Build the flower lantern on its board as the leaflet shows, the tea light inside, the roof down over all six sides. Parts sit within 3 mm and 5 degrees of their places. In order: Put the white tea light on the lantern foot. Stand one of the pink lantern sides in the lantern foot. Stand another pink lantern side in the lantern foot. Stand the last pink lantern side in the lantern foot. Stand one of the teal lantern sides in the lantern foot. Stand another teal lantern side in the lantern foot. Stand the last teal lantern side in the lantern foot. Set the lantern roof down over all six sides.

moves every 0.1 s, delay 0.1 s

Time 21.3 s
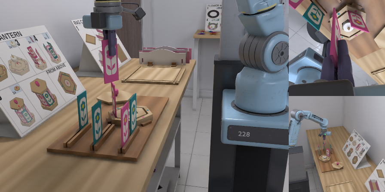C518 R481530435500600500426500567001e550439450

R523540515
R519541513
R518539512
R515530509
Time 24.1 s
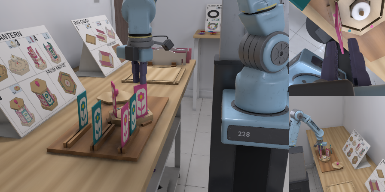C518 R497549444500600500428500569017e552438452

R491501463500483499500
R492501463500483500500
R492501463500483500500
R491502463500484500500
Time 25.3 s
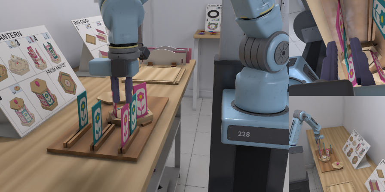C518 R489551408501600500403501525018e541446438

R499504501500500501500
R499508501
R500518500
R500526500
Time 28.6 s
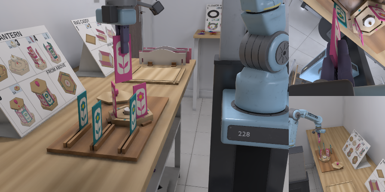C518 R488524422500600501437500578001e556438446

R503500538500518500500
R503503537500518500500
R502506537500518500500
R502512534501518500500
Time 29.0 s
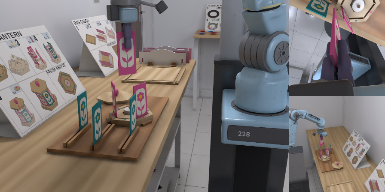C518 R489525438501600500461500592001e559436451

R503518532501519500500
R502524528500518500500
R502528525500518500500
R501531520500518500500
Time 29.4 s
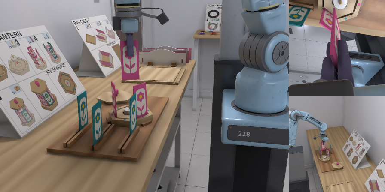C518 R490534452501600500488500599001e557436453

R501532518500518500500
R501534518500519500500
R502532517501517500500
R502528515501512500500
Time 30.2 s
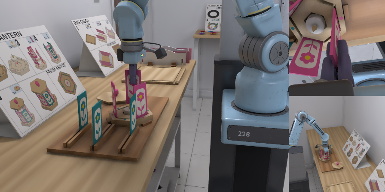C518 R491556464500600500525500597001e542443452

hold
R501502499
R501505499
R500508500
R500509500
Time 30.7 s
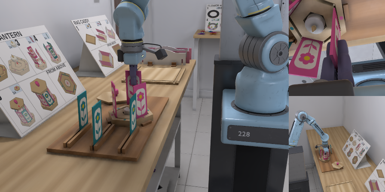C518 R491557463501600500524500597001e541443452

R501511500
R501511500
R500507500
hold
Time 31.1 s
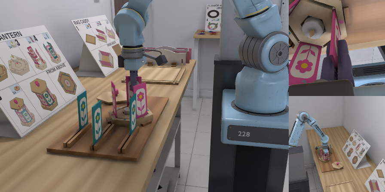C518 R491561463501600500524500597001e538445452

hold
R499501499500500500510
R499501499500500500509
R499498498
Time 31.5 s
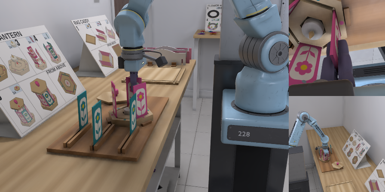C518 R491562463501600500524500597006e537445452

R500494498
R500486498
R500477498
R500470499
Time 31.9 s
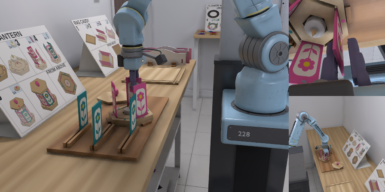C518 R491559463501600500524500597015e539444451

R499470499500499500503
R494482496500492500500
R490494491500485500500
R488500488500482499500
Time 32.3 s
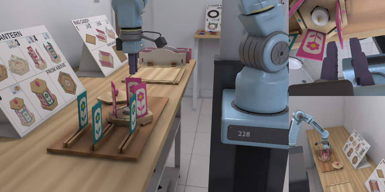C518 R490548462500600500519500598018e547440452

R488500489500482500500
R488501489500482500500
R488500489500481500500
R488500489500481500500
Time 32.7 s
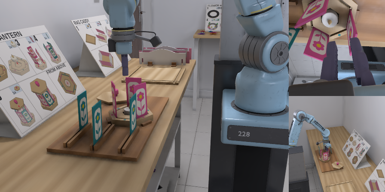C518 R485548457501600500492500600018e544442451

R488500489499482500500
R488500489499482500500
R488500489500481500500
R488500489500482500500
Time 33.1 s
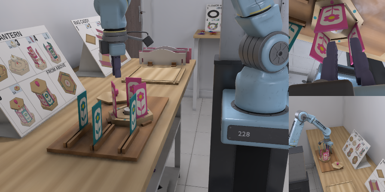C518 R480548452501600500464500593018e541443451

R488500489500482500500
R488500489500482500500
R488501489500482500500
R488501489500482500500
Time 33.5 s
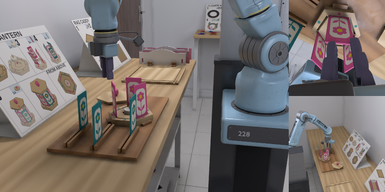C518 R474548447501600500439500579018e537445450

R488501489500481501500
R489502489499481501500
R489502489499482500500
R488502489500482500500
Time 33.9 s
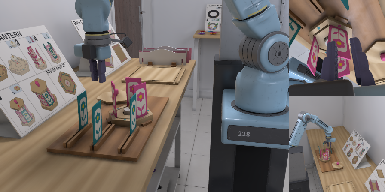C518 R469548442500600500419500559018e533448450

R488503489500482500500
R488503489500482500500
R489504490500483500500
R488505489500489500500
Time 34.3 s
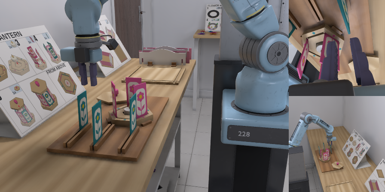C518 R464549437501600500406501534018e528451450

R488504489500496500500
R492502493
hold
hold
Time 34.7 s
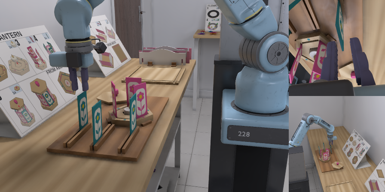C518 R459551433501600501403501524018e524454448

hold
R501504500
R501509499499500501500
R500518499
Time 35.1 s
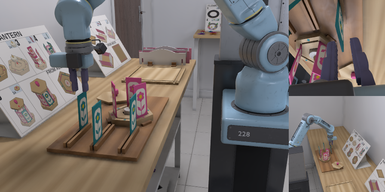C518 R460552433501600501403500525018e524454448

R499525500
R496525501
R494519502
R495510502
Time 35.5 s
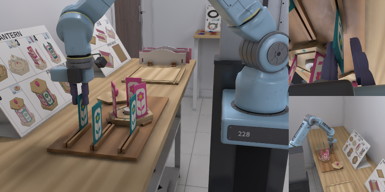C518 R459562433500600500403500525018e520458448

hold
hold
R500500500500500500482
hold
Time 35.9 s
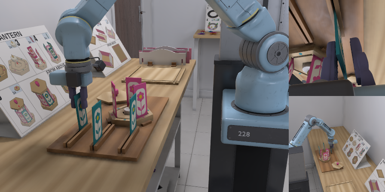C518 R458563433500600500403500525018e518460448

hold
hold
hold
hold
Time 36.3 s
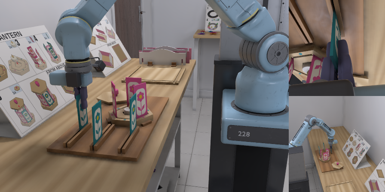C518 R458563433500600500403500525002e518460448

R500499500
R500493500
R500487500
R500481500
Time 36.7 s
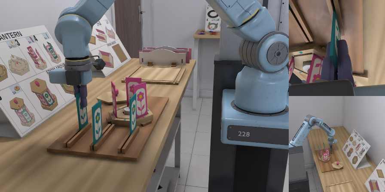C518 R458561433500600500403500525001e518459448

R501479502
R510483514500506500500
R519489528500513499500
R522493538500516499500
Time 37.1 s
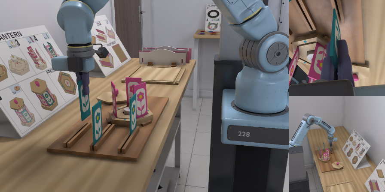C518 R461554437500600500405500531001e523455450

R520496542501517500500
R517498544501517500500
R516500543500518499500
R520504533500517499500
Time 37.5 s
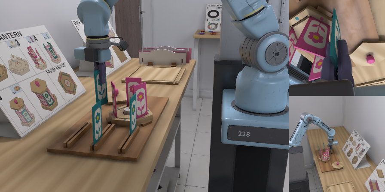C518 R469552456500600500416500554001e530449456

R525508521500515500500
R523508505500510500500
R517507494
R509504492501501500500
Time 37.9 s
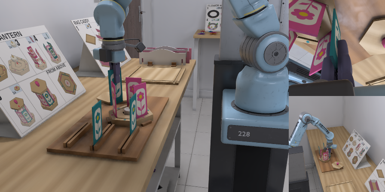C518 R478555463501600500428501569001e534446459

R503501496
hold
hold
R500503499
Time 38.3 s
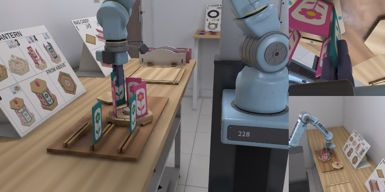C518 R480556461500600500428500570001e535446458

R501506498
R501509498
R501509500
R500511500
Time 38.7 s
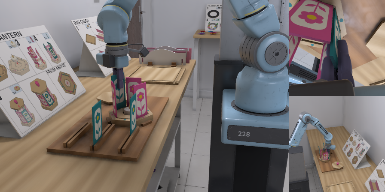C518 R480559461501600500428500570001e534446457

R500511500
R500507500
hold
hold
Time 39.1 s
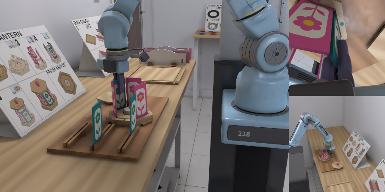C518 R480562461500600500428500570001e531448457

R500501500500500500510
R501501499500500500509
R501499498
R501495498
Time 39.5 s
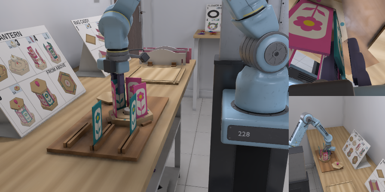C518 R480562460500600500428500570015e531448458

R501485499
R501476499
R501470499
R501471497500499499503
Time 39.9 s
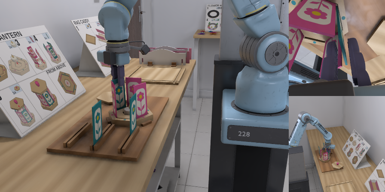C518 R481554460500600500428500570015e536445457

R505482485500493499500
R510494471500487500500
R512499464500483500500
R512500464500483500500
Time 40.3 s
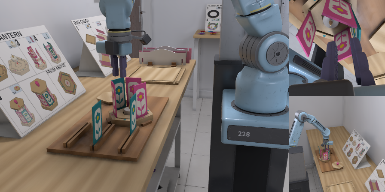C518 R484548451501600500420500559018e543442456

R513501463500483500500
R513502464500483500500
R512504464500483500500
R511506466500485500500
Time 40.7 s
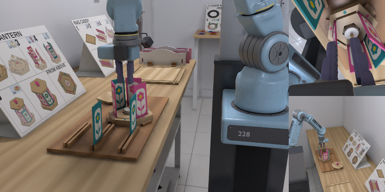C518 R490548435500600501407500536018e546441451

R510506472499491500500
R508505480499496500500
R504503490
hold
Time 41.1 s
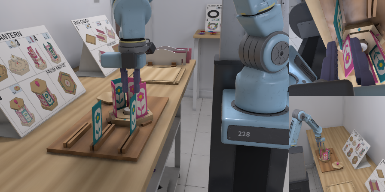C518 R494551425500600500403500525018e546441447

hold
hold
R499503500
R499508500
R500518500
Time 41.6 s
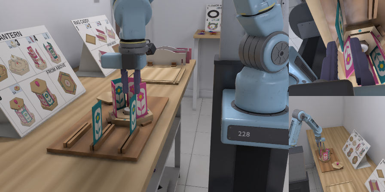C518 R493551424500600500403500525018e545442446

R500525500
R496525501
R493519502
R495510502
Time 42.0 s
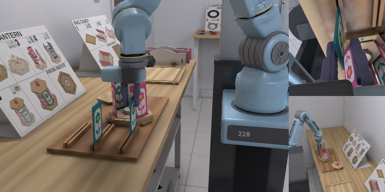C518 R493561425501600500403500525018e539446444

hold
hold
R500500499500500500482
hold
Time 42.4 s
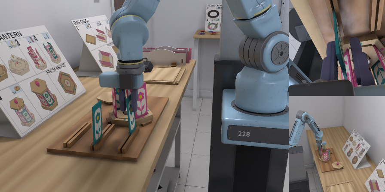C518 R491563425500600500403500525018e536447444

hold
hold
hold
hold
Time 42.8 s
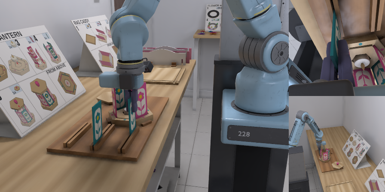C518 R491563425500600500403500525002e536447443

R500499500
R500493500
R500487500
R500482501
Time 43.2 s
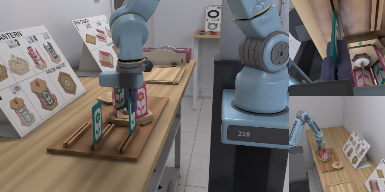C518 R491562425500600500403500525001e537446444

R500477500500499500500
R500469500500494500500
R500461501500489500500
R502456505500486500500
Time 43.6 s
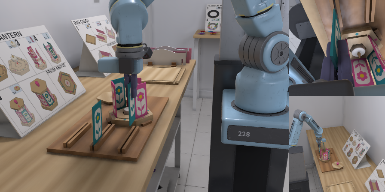C518 R491552425500600500402500521001e544442447

R506457511500485499500
R512465522500485499500
R517475533500484500500
R521487540500484500500
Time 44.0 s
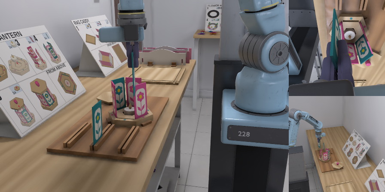C518 R494534430501600500400501499001e557436454

R522496542501485500500
R521504543501488500500
R519512541500491499500
R508526530500495499500
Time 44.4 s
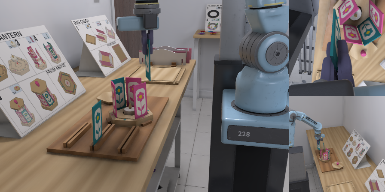C518 R503531448500600500403500477001e569433460

R497538519
R490543507
R487540500
R488531497
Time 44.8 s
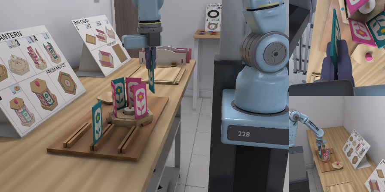C518 R504546458501600500404502473001e559435461

R492521497
R496511498
hold
hold
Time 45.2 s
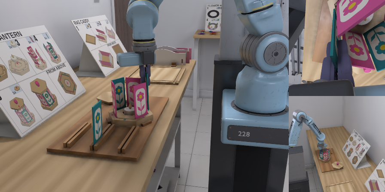C518 R500556456501600500404501473001e548439459

hold
R499502500
R498505499
R498507499
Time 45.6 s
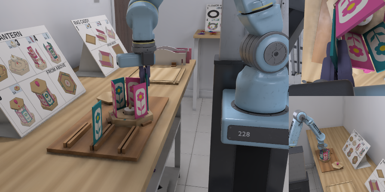C518 R500557456501600500404501473001e547439459

R500508500
R501510500
R500511500
R500508500
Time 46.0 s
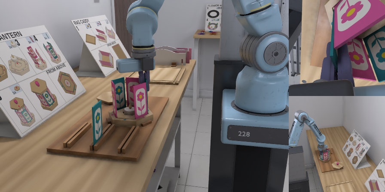C518 R499561456501600500404501473001e544441459

hold
hold
hold
hold
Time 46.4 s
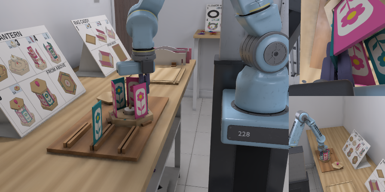C518 R499562456501600500404501473001e542442459

R500500500500500500510
R501500500500500500509
hold
R501498500
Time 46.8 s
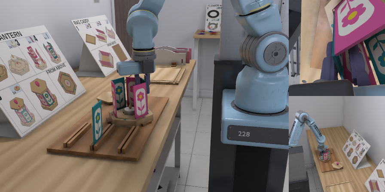C518 R500562456501600500404501473015e542442459

R502495501
R502486501
R501476501
R501470500
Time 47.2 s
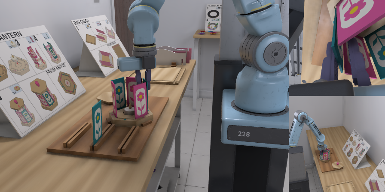C518 R500557456501600500404501473015e545440459

R498471497500501500503
R487482481500507500500
R477494464500513500500
R471500454500516500500e478510483
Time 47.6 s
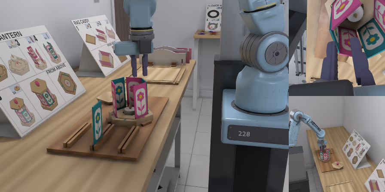C518 R497547451500600500402500480018e553437459

R471501453500516500500
R471501453500517500500
R471502453500517500500
R472505455500516500500
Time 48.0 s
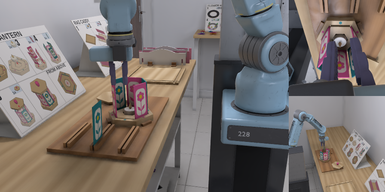C518 R484548430501600501400501506018e543442450

R473507458500515500500
R479507467500510500500
R485505477500505501500
R492503488
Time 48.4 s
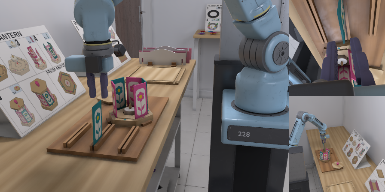C518 R474550414501600501403501524018e534450439

hold
hold
hold
R500503500499500500500
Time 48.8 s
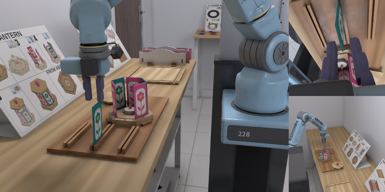C518 R473551412500600501403500525018e532451437

R500508500
R500518501
R500526501
R496525501
